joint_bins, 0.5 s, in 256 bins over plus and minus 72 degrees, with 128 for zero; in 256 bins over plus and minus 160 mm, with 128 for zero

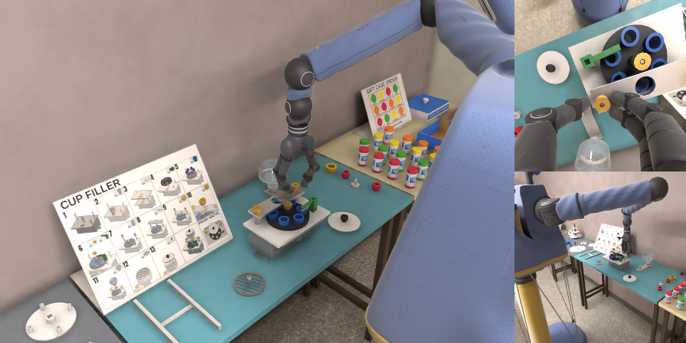R joints 104 42 -119 114 -69 2 93, 682 -237 172, 0 0 -100, 39 92 0, 32, tips 0 -28 177, 15 26 178, -15 26 178. Torso joints 794. Base. Camera -128 696 961, 62 -59 -52, -69 -72 -1

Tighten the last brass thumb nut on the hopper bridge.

130 127 125 128 130 129 40 54 128 128 128 128 128 128 128 128 128 128 128 128 128
